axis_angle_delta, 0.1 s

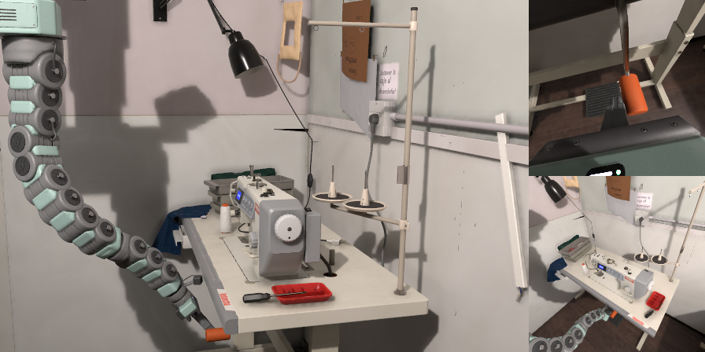R 592 14 542, 62 0 -79, 0 -100 0, 0. Base. Camera 359 -1601 1310, 24 96 -16, 97 -24 1

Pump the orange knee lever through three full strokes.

position: 0.0 0.5 -0.1; rotation: 0.85 0.17 0.49 0.2
base: 0.0 0.0 0.0
